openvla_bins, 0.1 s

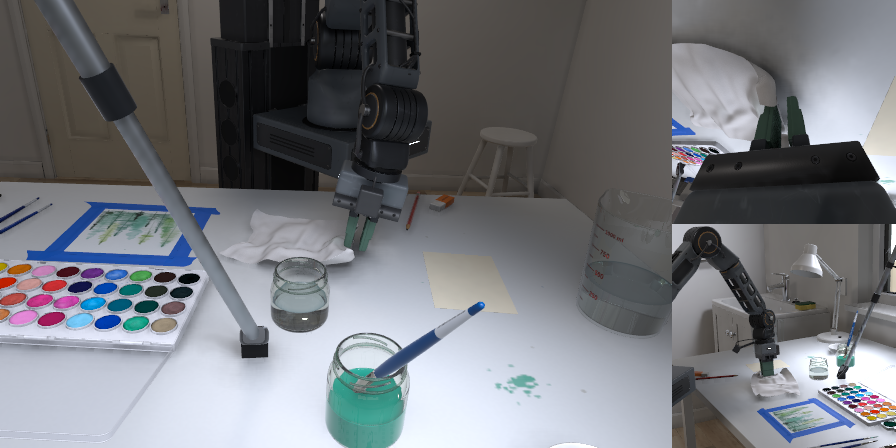R 32 19 727, -23 87 43, 97 25 0, 12. Camera 358, 5 -90 -43

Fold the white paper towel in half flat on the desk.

129 122 124 126 132 125 32
